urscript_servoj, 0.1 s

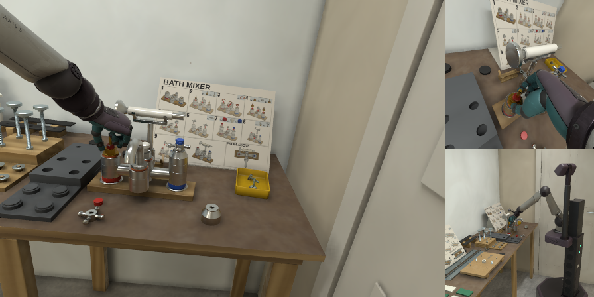R joints -57 31 -44 107 -9 12 73, 587 158 124, 22 27 -94, 83 -56 3, 17, tips 16 24 125, 15 69 125, 7 43 74, -10 40 66, -22 39 59. Torso joints 604. Base. Camera 35 -284 407, 90 23 -36, 29 -95 12
servoj([-0.9885, 0.5384, -0.7658, 1.8623, -0.1503, 0.2181, 1.2709])
rq_move(210)
set_thumb([0.016, 0.024, 0.125])
set_index([0.015, 0.069, 0.125])
set_middle([0.007, 0.043, 0.074])
set_ring([-0.010, 0.040, 0.066])
set_little([-0.022, 0.039, 0.059])
set_torso([0.604])
set_base([0.000, 0.000, 0.0000])

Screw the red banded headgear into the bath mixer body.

servoj([-0.6305, 0.4317, -0.4043, 1.8864, -0.1369, 0.1133, 0.9383])
rq_move(214)
set_thumb([0.015, 0.026, 0.124])
set_index([0.015, 0.069, 0.126])
set_middle([0.006, 0.044, 0.074])
set_ring([-0.010, 0.041, 0.066])
set_little([-0.021, 0.040, 0.059])
set_base([0.000, 0.000, -0.0002])
